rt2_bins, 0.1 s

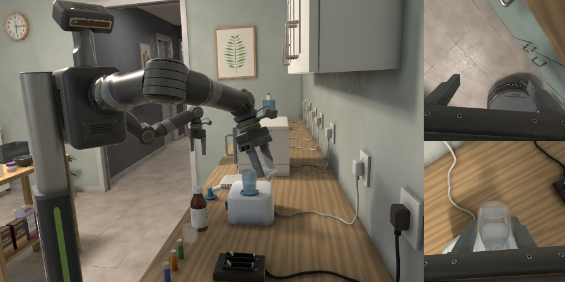R 381 -581 164, 11 -36 -93, -95 -31 0, 53. L 641 234 49, 0 0 -100, 0 -100 0, 110. Camera -233 -1252 432, 54 82 -19, 83 -55 -5

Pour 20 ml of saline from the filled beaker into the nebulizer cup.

0 128 127 128 140 132 128 141 128 128 128 128 128 128 0
